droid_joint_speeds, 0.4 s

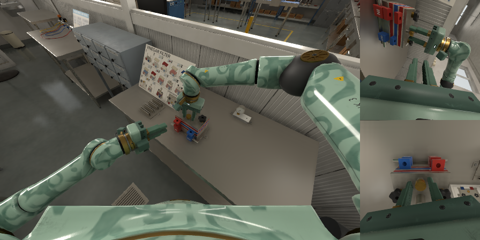R joints 97 11 -113 78 -105 81 -111, 496 -44 134, 0 0 -100, 46 89 0, 36. L joints 6 46 -37 134 -147 25 -93, 374 64 212, 56 -81 -18, 18 -9 98, 13. Torso joints 412. Base. Head 0 52. Camera 118 0 592, 61 0 -79, 0 -100 0

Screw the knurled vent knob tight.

[-0.03, 0.01, 0.05, -0.01, -0.07, 0.05, -0.07, 1.00, 0.00, 0.00, 0.00, 0.00, 0.00, 0.00, 0.00, 0.88, 0.000, 0.000, 0.000, 0.000, 0.00, 0.00]
